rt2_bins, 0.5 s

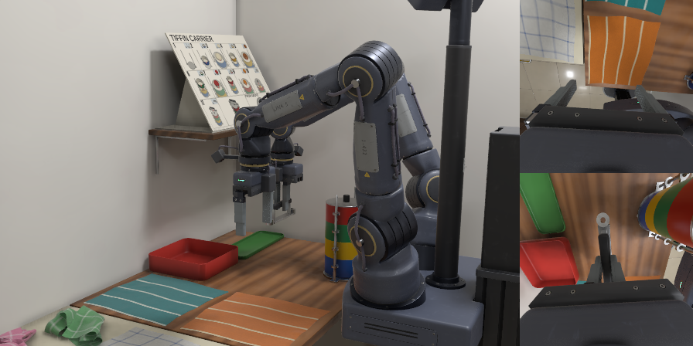R 463 -147 193, 0 0 -100, -100 1 0, 15. L 339 236 247, 0 0 -100, 0 -100 0, 110. Base. Camera -339 1480 625, 46 -87 -18, -88 -47 1

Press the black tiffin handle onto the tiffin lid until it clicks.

0 98 92 181 130 128 126 255 128 128 128 128 128 128 0 128 128 128
